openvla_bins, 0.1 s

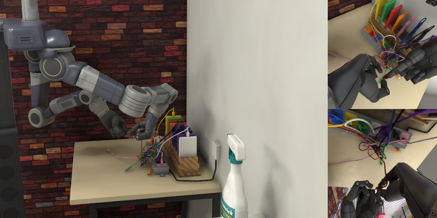R -138 111 1842, -92 33 20, 32 95 -6, 0, tips 13 36 125, 16 52 126, 7 44 64, -10 41 57, -22 41 52. L -162 120 1850, 47 77 -42, -38 -26 -89, 9, tips 18 -29 106, 18 -64 107, 6 -44 72, -10 -40 62, -21 -39 56. Base. Camera 739, -1 -97 -26

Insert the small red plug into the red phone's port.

129 128 128 128 128 128 2 128 128 128 128 128 128 128 128 128 128 128 128 128 128 128 125 125 130 128 128 128 25 128 128 128 128 128 128 128 128 128 128 128 128 128 128 128 128 128 128
